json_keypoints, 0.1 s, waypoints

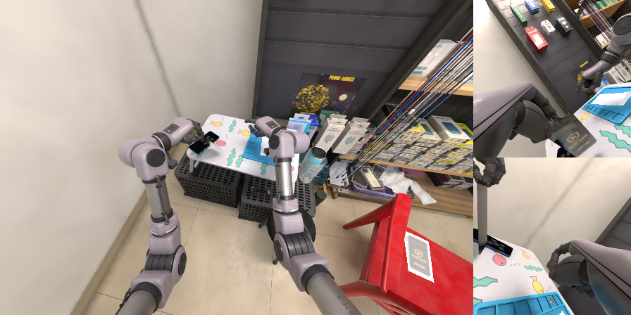R 738 -111 650, 46 25 -85, 75 40 53, 0, tips 33 78 94, 26 110 122, 5 40 64, -11 38 58, -27 36 55. L 659 113 724, 47 -38 -80, -64 47 -60, 0, tips 15 -43 123, 21 -52 125, 5 -52 124, -12 -43 56, -28 -40 51. Base. Head -3 53. Camera 234 -4 1150, 60 -3 -80, -5 -100 0
{"right": {"points": [682.2, -141.0, 752.3, 730.4, -114.8, 645.1, 745.4, -106.9, 655.7], "thumb": [32.7, 78.1, 94.0], "index": [26.5, 110.4, 121.7], "middle": [5.0, 40.0, 63.7], "ring": [-11.3, 37.8, 58.4], "little": [-26.8, 36.0, 54.5]}, "left": {"points": [602.7, 158.7, 819.8, 652.6, 117.7, 718.1, 665.5, 108.3, 730.2], "thumb": [15.1, -42.8, 122.8], "index": [20.9, -52.4, 124.9], "middle": [5.0, -51.8, 123.9], "ring": [-11.8, -42.6, 55.5], "little": [-27.8, -40.4, 50.7]}, "base": [0.0, 0.0, 0.000], "head": [-0.052, 0.929]}

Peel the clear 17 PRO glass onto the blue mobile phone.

{"right": {"points": [681.8, -140.9, 752.1, 730.0, -114.8, 644.9, 745.1, -107.1, 655.4], "thumb": [32.6, 78.1, 94.0], "index": [26.2, 110.4, 121.7], "middle": [5.0, 40.1, 64.3], "ring": [-11.6, 36.9, 59.1], "little": [-26.7, 36.0, 55.2]}, "left": {"points": [572.4, 186.3, 777.5, 637.6, 130.1, 693.2, 647.8, 122.5, 708.6], "thumb": [19.4, -70.3, 108.4], "index": [19.9, -35.8, 116.8], "middle": [5.0, -40.0, 116.9], "ring": [-11.6, -42.7, 55.4], "little": [-27.5, -40.0, 50.9]}, "base": [0.0, 0.0, -0.001], "head": [-0.067, 0.933]}
